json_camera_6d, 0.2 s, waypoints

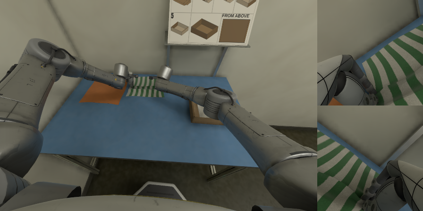R 30 -153 898, 0 58 81, 8 -81 58, 0, tips 16 35 133, 24 47 133, 6 48 134, -11 51 131. L -205 -157 907, 0 63 78, 2 78 -63, 0, tips 16 -36 133, 19 -51 134, 7 -47 72, -11 -44 63. Base. Head 5 50. Camera 1413, 0 -64 -77
{"right": {"position": [0.030, -0.153, 0.898], "rotation": [-0.997, -0.062, 0.049, 0.079, -0.809, 0.583], "gripper": 0.000, "thumb": [0.016, 0.035, 0.133], "index": [0.024, 0.047, 0.133], "middle": [0.006, 0.048, 0.134], "ring": [-0.011, 0.051, 0.131]}, "left": {"position": [-0.205, -0.157, 0.907], "rotation": [1.000, -0.020, 0.014, 0.024, 0.779, -0.626], "gripper": 0.000, "thumb": [0.016, -0.036, 0.133], "index": [0.019, -0.051, 0.134], "middle": [0.007, -0.047, 0.072], "ring": [-0.011, -0.044, 0.063]}, "base": [0.000, 0.000, 0.000], "head": [0.086, 0.871]}

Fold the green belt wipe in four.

{"right": {"position": [0.030, -0.154, 0.897], "rotation": [-0.997, -0.062, 0.049, 0.079, -0.809, 0.583], "gripper": 0.000, "thumb": [0.020, 0.070, 0.117], "index": [0.018, 0.031, 0.124], "middle": [0.005, 0.039, 0.129], "ring": [-0.011, 0.051, 0.131]}, "left": {"position": [-0.205, -0.157, 0.907], "rotation": [1.000, -0.020, 0.014, 0.024, 0.779, -0.626], "gripper": 0.000, "thumb": [0.021, -0.076, 0.114], "index": [0.027, -0.014, 0.110], "middle": [0.007, -0.047, 0.069], "ring": [-0.011, -0.045, 0.061]}, "base": [0.000, 0.000, 0.000], "head": [0.087, 0.871]}
